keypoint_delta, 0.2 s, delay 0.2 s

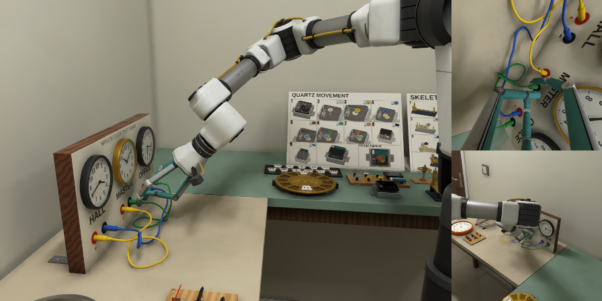R -202 377 854, -70 71 10, -70 -70 10, 32, tips 0 28 181, 18 10 200, -17 10 199. Camera 433, 0 27 96, 100 0 0

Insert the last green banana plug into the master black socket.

R524460497502503499496497500t500500500i500500500m500501500
